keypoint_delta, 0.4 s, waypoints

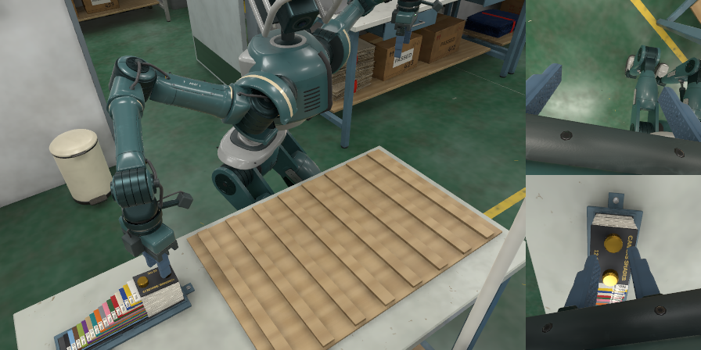R -250 652 520, -2 100 -1, 76 1 -65, 32. L 430 556 1313, 1 100 0, -47 1 -88, 110. Base. Camera 1570, -4 63 77, 100 6 0

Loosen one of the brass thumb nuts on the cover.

R507502505535502518464500481 L500500500 B500500500
